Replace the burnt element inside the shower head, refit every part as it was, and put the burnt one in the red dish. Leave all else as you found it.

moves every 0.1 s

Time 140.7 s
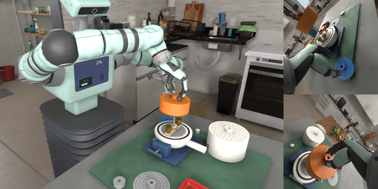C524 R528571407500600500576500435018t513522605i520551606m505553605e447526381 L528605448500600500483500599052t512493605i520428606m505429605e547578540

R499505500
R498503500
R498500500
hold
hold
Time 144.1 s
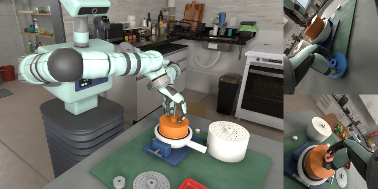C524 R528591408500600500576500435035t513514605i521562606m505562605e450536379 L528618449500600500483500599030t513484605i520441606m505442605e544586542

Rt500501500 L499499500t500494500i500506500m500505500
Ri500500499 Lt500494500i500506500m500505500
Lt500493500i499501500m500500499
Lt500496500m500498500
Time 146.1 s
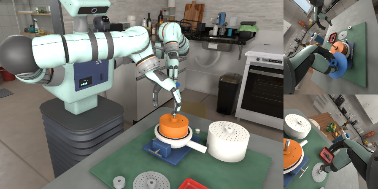C524 R515570379500600500576500435052t513507604i520571605m505572605e428528368 L528569439500600500487500599019t512478605i520447605m505447605e551555527

R480512458 L499485463500505499500m500503499
R481519461 L499491461499505500500t501489497m500504498e498505456
R483527466 L498495460499505500500t501488497i499507498
R487535475 L498498460499505499500t501487497m500505498
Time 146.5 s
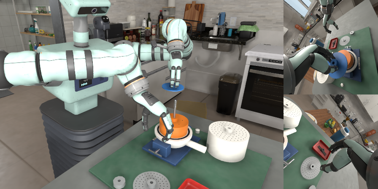C524 R508581363500600500576500435052t513507604i520571605m505572605e417534362 L528566421500600501495499600018t512478604i520447605m505447605e551554509

R491542484e494526492 L499499463499505499500
R495545492e500527494 L500500468499504500500
R498543498e503525496 L500502475499503500500
R499534501 L500507486
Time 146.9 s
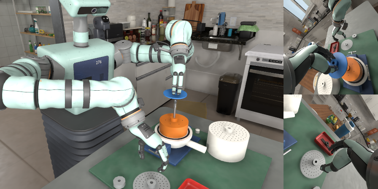C524 R506600359500600500576500435052t513507604i520571605m505572605e415545359 L527567408500600501501499600018t512478605i521447605m506447605e547555495

R499524502 L499509496
R500511502 L499505501t502491498i499505499m499503499
R500501502
hold
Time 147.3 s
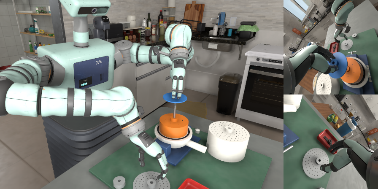C524 R506605359500600500576500435052t513507604i520571605m505572605e415548358 L527569407500600500501500600018t513478605i521447606m505447605e547557494

L500499501t501491498i499506498
hold
hold
hold
R500498502 L500499502
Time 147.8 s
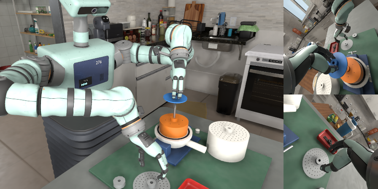C524 R506605359500600500576500435052t513507604i520571605m505572605e415548358 L528569407500600500501500600018t513478605i521447606m505447605e547558494

hold
R500499501 L499498502
hold
hold
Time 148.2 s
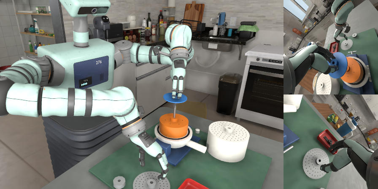C524 R506605359500600500576500435052t513507604i520571605m505572605e415549358 L528569408500600500501500600018t513478605i521447606m505447605e547558494

L500500501
L501501500
L500504500
L499506501
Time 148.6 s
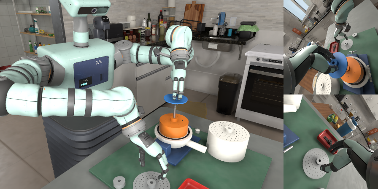C524 R506605359500600500576500435052t513507604i520571605m505572605e415549358 L528571407500600500500500600018t513478605i521447606m505447605e547559494

hold
hold
L499499501
Lt500491498
hold
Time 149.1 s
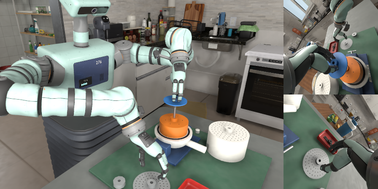C524 R506605359500600500576500435052t513507604i520571605m505572605e415549358 L528572407500600500501500600018t513478605i521447606m505447605e547559495

hold
L500506502
L500513502
L499514501
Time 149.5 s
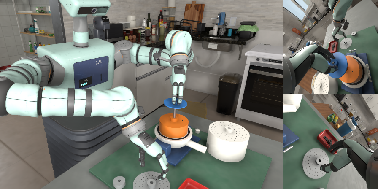C524 R506605359500600500576500435052t513507604i520571605m505572605e415549358 L528575407500600500501500600018t512478605i521447605m505447605e547562495

L499513501
L499507501
hold
hold
hold
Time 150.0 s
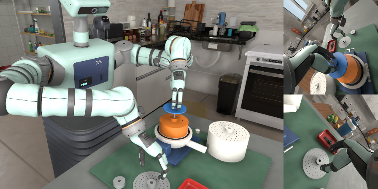C524 R506605359500600500576500435052t513507604i520571605m505572605e415549358 L528579407500600500501500600018t512478605i521447605m505447605e547564496

L500510501
L500521502
L499519502
L499513501
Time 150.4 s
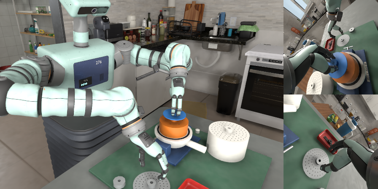C524 R506605359500600500576500435052t513507604i520571605m505572605e415549358 L528586407500600500501500600018t512478605i521447605m505447605e547569497

L500506501
hold
hold
hold
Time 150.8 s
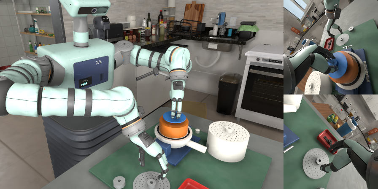C524 R506605359500600500576500435052t513507604i520571605m505572605e415549358 L528588407500600500501500600018t512478605i521447605m505447605e547570497

R500508502t500506500i500494500m500495500 L499499501500501500500t500496499i499503499m500502499
R499517502 Lt500499500i500499500m500501500e498505498
R499521501t500506500i500494500m500495500 L500498501t500501500m500499500
R500520501t500505500i500495500m500495500 Lt500502500i500498500m500498500
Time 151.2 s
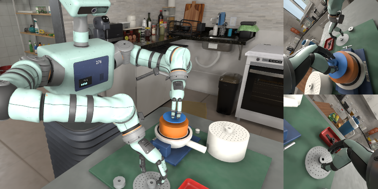C524 R506612360500600500576500435042t513512604i520566605m505567605e416552358 L528588407500600500501500600021t512479605i521446606m505447605e546571497

R499516502i500495500m500495500 L499497501t500502500i500498500m500497500
R499511502t500504500i500495500m500495500 L499496502t500503500i500497500m500497500
R499505501t500504500i500496500m500495500 Lt500506500i500492500m500492500
R499500501i500496500m500495500 L499498501t501504500
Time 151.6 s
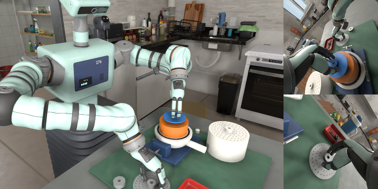C524 R506618360500600500576500435031t513517604i520560605m505561605e417555358 L528587407500600500501500600028t512483605i521441606m505442605e546570497

Rt499504500i500496500m500495500 Lt501502500i499495500
Rt499504500i500496500m500495500
Rt500504500i500496500m500495500 Lm501499500
Rt500504500i500496500m500495500
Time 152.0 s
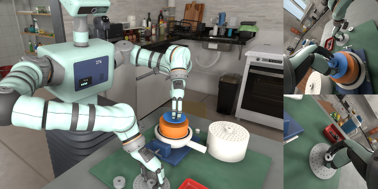C524 R506618360500600500576500435022t513520604i520555605m505555605e417555358 L528587407500600500501500600035t513485605i520437606m505437605e546570497

Rt500499500i500495500m500499500
Rt500502500i499500500m500499500
Rt501508498i499499499m500497498
Rt501513497i499497499m500495498
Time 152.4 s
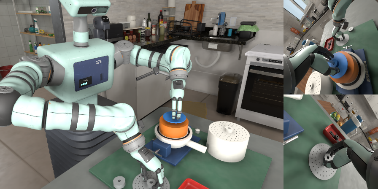C524 R506618360500600500576500435020t513520605i520554605m505554605e417555358 L528587407500600500501500600036t513485605i520437606m506437605e546570497

R500496501t501514497i499495499m500494498 L499497501t500502500i500498500m500498500
R500485501i499494499 L499489501t500508500i500492500m500492500
R499473501i499493498m500493497 L499479502
R499460501 L499471502
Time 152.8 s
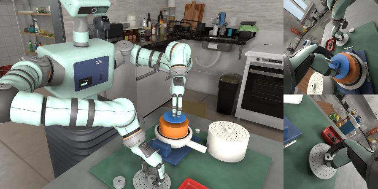C524 R506612360500600500576500435019t513522605i520554606m506554606e416552358 L528583407500600500501500600047t512490605i520431606m506431605e547567496

R499451501 L499466501
R499448501 L500466501
R500448502 L502470501
R502448505 L515480499
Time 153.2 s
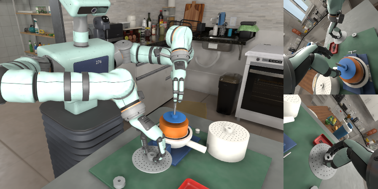C524 R506590360500600500576500435019t513522605i520553605m506553605e414540360 L528569407500600500501500600051t512493605i520429606m506429605e547557494

R504449509 L529490497
R508455519 L540499495
R512462529 L547504494
R516472537 L549505494
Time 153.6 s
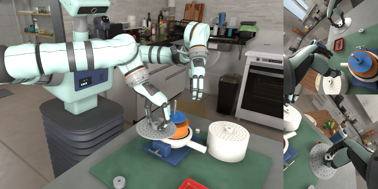C524 R510571367500600500576500435019t513522605i520553605m506553605e419530364 L545568404499600500502500600051t512493605i520429606m506429605e546557493

R519482543 L549506494500499499500
R519491546t500511497i500495499m499494498 L548507494
R519496547t500513497e535497518 L546510494
R520497547500500500500 L537521495
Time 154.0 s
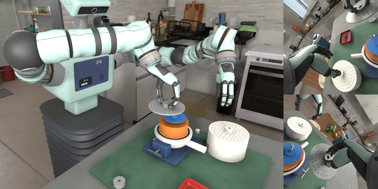C524 R519566387500600500576500435019t512522605i521553605m505553605e432525371 L567572401499600501501499600051t512493605i520429606m506429605e543556486

R520498546i499495498 L528531497
R518498543m500493497 L516530499
R514500537 L505523501
R507505522 L499512501
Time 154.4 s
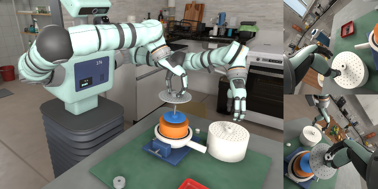C524 R527566406499600500576500435018t512522605i521553605m505554605e445523381 L575585400499600500501500600051t512493605i520429606m506429605e542561483

R501509508
R499507500t502510497i499496499m499494498
Rt501508497i499497499m500495498
hold
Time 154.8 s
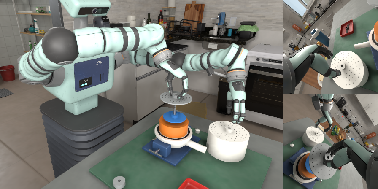C524 R528569408500600500576500435019t513522604i520553605m505553605e447525382 L575586400500600500501500600051t512493605i520429606m506429605e542561484

Rt501509498
hold
R498499501
hold
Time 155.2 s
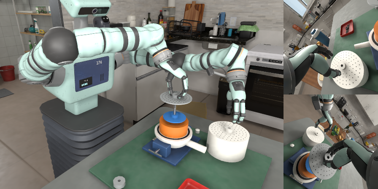C524 R528569408500600500576500435019t513522604i520553605m506553605e447525382 L575586400500600500501500600051t512493605i520429606m506429605e542561484

L497498501
hold
hold
hold
R499499500t501510498i499496499
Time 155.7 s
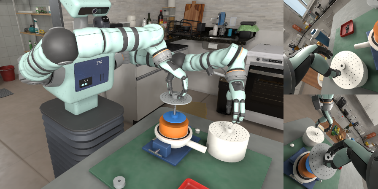C524 R528570408500600500576500435019t513522604i520553605m506553605e447525382 L575586400500600500501500600051t512493605i520429606m506429605e542561484

R498501499m499495498
R498504499
R498506500
R499504501
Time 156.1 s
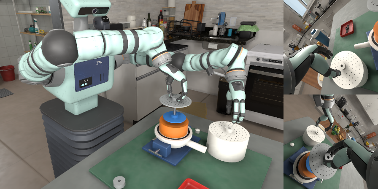C524 R528572407500600500576500435019t513522604i520554605m505553605e447526381 L575586400500600500501500600051t512493605i520429606m506429605e542561484

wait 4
R498498500
hold
R498499500
R498499500
hold
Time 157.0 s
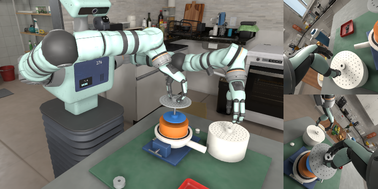C524 R528572407500600500576500435019t513522604i520554605m505553605e447526381 L575586400500600500501500600051t512493605i520429606m506429605e542561484

Rt500510498
R499499500
R499505500
R498512500
R498515500
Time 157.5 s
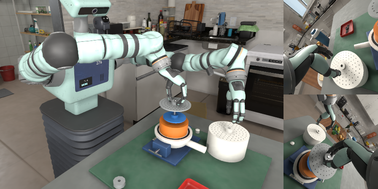C524 R528575407500600500576500435019t513522605i520554605m505553605e447527380 L575586400500600500501500600051t512493605i520429606m506429605e542561484

R498513501
R499507501t500511497i500495499e503509498
R499501500e502508498
Rm500494498e501504499
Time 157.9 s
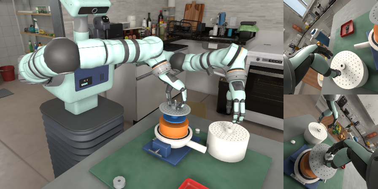C524 R528579407500600500576500435019t512522604i521553605m505554605e448530379 L575586400500600500501500600051t512493605i520429606m506429605e542561484

Rt500511497
R498499500
R498506500
R499512500
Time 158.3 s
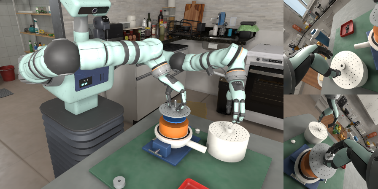C524 R528581407500600500576500435019t512522604i521554605m505554605e448531379 L575586400500600500501500600051t512493605i520429606m506429605e542561484

R499511500
R498508500
Rt501512497i499495498
hold
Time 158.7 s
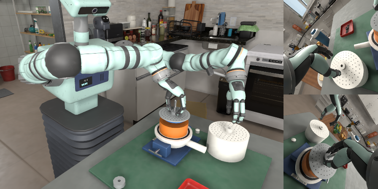C524 R528585407500600500576500435019t512522604i521553605m505554605e448533379 L575586400500600500501500600051t512493605i520429606m506429605e542561484

hold
R499499501500501500500t500506499i499497500m500497499 L497508501t500495500i500504500m500505500
Rt499500500i500500501m500499500 L496517502
R499498500t500499500i500501500m500501500 L497520502t500495500i500504500m500505500
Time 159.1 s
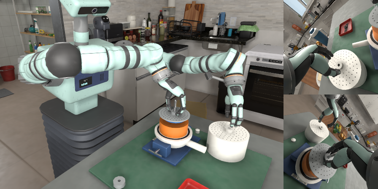C524 R528585407500600500576500434020t512521605i521554606m505554606e449533379 L575591400500600500501500600044t513489605i520432606m506433605e542564485

R499498500500499500500t500499500i500502500m500502500 L498520502t500496500i500505500m500505500
R498497500t500498500i500502500m500502500 L498517501t500496500i500505500m500505500
R498496500t500497500i500503500m500503500 L498511500t500496500i500505500m500505500
Rt500494500i500507500m500508500 L498505501t500496500i500506500m500505500
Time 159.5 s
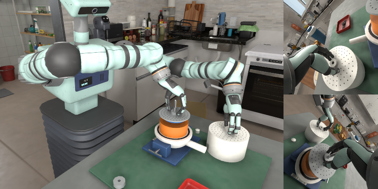C524 R528584407500600500576500435026t512518605i521557606m505557606e448533379 L574598400500600500501500600033t513484605i520438606m506439605e542569486

Rt501496500 Lt500496500i500506500m500505500
Rm500504500 Lt500495500i500506500m500505500
Ri499502500 Lt500495500i500506500m500505500
Lt500495500i500506500m500503500
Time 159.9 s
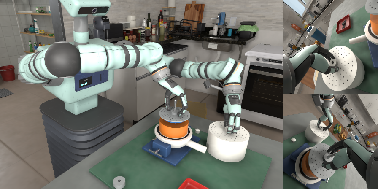C524 R528584407500600500576500435035t513515605i520563606m505563606e448533379 L574598400500600500501500600022t513479605i520444606m506444606e542569486

Lt500495500i500507500m500500499
Lt500499499i500503499m500502499
Lt500494498i499504498m500504498
Lt501490497i499506498m499506498
Lt501486496i499507498m499506498
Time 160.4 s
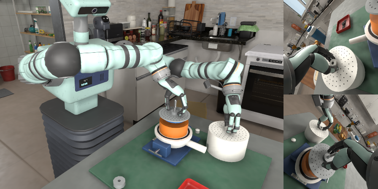C524 R528584407500600500576500435035t513515605i520563606m505563606e448533379 L574598401500600500501500600020t513478604i520446605m506445605e542569486

R499496501t500498500i500502500m500502500 L499496500
R499485500t500493500i500508500m500508500 L498486500t501487497m500505499
R499472500t500487500i500513500m500513500 L498472501
R498463501t500488500i500512500m500512500 L498459501
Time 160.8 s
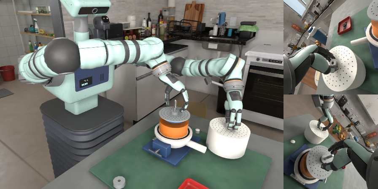C524 R528578407500600500576500435049t513509605i520571606m505570606e448529380 L575593400500600500501500600019t513477604i520447606m505446605e542566486

R496461499 L497450501
R487473490500499500500m500503499 L497447501
R478488479500498500500 L497447501
R471498470500498500500 L493448500
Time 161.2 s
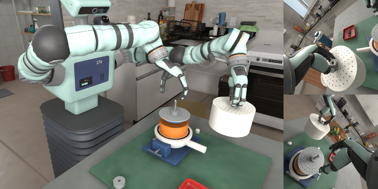C524 R524567404500600500577500436063t513501605i520577606m505577605e441523377 L575573401500600500501500600019t513477604i520446606m505446605e540552482

R466502465500497500500e464511472 L488449501
R464503464500497500500e460513473 L478454503
R464503465500497500500e458509478 L468461506
R465503466500497501500 L460471508
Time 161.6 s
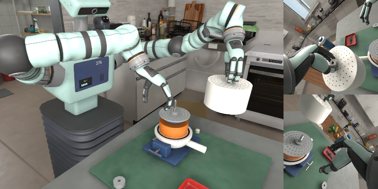C524 R508569387501600500580499440064t513501605i520578606m505578605e422527366 L566551401500600500501500600019t513477604i520446606m505446605e539542481

R465504466500497501500 L453482509
R465507466500497500500 L450493510
R467510467500497500500 L449498509
R470519469500497501500 L449499508
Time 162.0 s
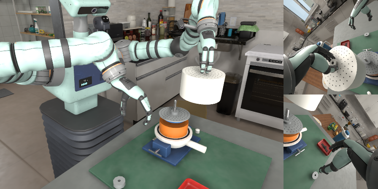C524 R493572371501600500583500444064t513501605i520578606m505578605e401531361 L545546405501600500501500600019t513477604i520446606m505446605e543544488

R474528473499497501500 L451500508
R480536481 L462508507
R486542488 L476518505
R494545494 L489526504
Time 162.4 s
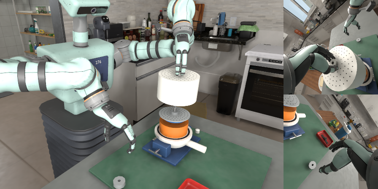C524 R483588362500600500584500446064t513501605i520578606m505578605e390539359 L528550407501600500501500600019t513477604i520446606m505446605e544546490

R499544499 L497531502
R500535501 L500532502
R499524502 L500530502
R499512502 L499523502
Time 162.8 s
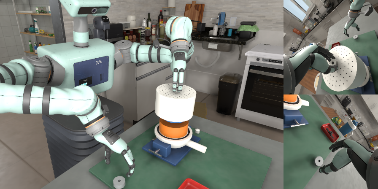C524 R483605361500600500584500446064t513501605i520578606m505578605e391546358 L528565408500600500501500600019t513477604i520446606m505446605e546556493

L498515502
L499507502
hold
hold
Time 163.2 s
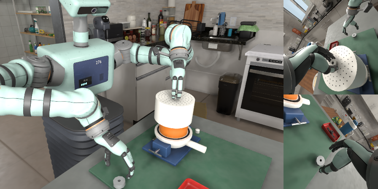C524 R483606361500600499584500446064t513501605i520578606m505578605e391546358 L527570408500600500501500600019t513477604i520446606m505446605e546559494

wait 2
R499498502
hold
L500498502
hold
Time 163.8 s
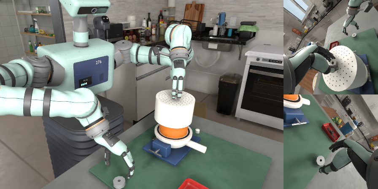C524 R483606361500600500584500446064t513501605i520578606m505578605e391546358 L527569408500600500501500600019t513477604i520446606m505446605e546559494

hold
L501500500
L501502499
L500504500
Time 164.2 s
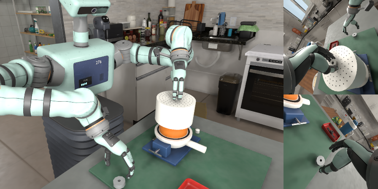C524 R483606361500600500584500446064t513501605i520578606m505578605e391546358 L528571407500600500501500600019t513477604i520446606m505446605e546560493

L499505502
L499503502
hold
hold
